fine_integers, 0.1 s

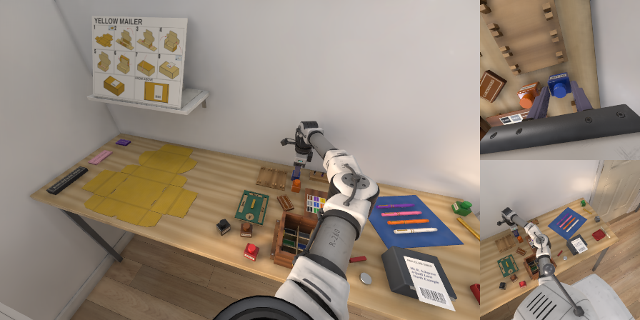R 922 -47 53, 0 -1 -100, 100 -4 0, 42. Base. Camera 251 25 656, 72 22 -65, 30 -96 0
92192,-4720,5262,22600,21730,-36,4169,0,0,0

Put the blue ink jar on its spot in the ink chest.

92198,-4733,5301,22628,21694,-27,169,-15,-26,-1
